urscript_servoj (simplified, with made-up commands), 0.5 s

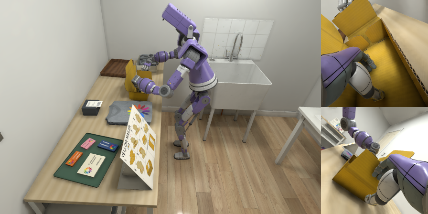R joints 28 47 -18 89 126 -62 -100, 433 -179 898, 27 60 -75, 8 77 64, 51, tips 15 14 124, 21 80 125, 4 80 125, -12 81 122. L joints 51 25 -42 86 68 -72 -54, 457 51 817, 0 0 -100, -7 100 0, 61, tips 15 -8 125, 21 -84 125, 4 -84 125, -13 -85 122. Torso joints 478. Base. Camera 229 1553 1796, 2 -80 -60, -100 -4 3
right: servoj([0.4804, 0.8244, -0.3201, 1.5580, 2.2076, -1.0746, -1.7483])
right: rq_move(120)
right: set_thumb([0.015, 0.014, 0.124])
right: set_index([0.021, 0.080, 0.125])
right: set_middle([0.004, 0.080, 0.125])
right: set_ring([-0.012, 0.081, 0.122])
left: servoj([0.8939, 0.4379, -0.7285, 1.4978, 1.1787, -1.2576, -0.9508])
left: rq_move(94)
left: set_thumb([0.015, -0.008, 0.125])
left: set_index([0.021, -0.084, 0.125])
left: set_middle([0.004, -0.084, 0.125])
left: set_ring([-0.013, -0.085, 0.122])
set_torso([0.478])
set_base([0.000, 0.000, 0.0000])

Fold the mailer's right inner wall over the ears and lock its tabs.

right: servoj([0.5947, 0.7990, -0.5355, 1.7516, 1.8980, -0.7811, -1.4967])
right: rq_move(108)
right: set_thumb([0.015, 0.012, 0.124])
right: set_index([0.021, 0.083, 0.125])
right: set_middle([0.004, 0.083, 0.125])
right: set_ring([-0.012, 0.083, 0.122])
left: servoj([0.8904, 0.4354, -0.7310, 1.4881, 1.1770, -1.2513, -0.9589])
left: rq_move(97)
left: set_thumb([0.015, -0.010, 0.124])
left: set_middle([0.004, -0.085, 0.125])
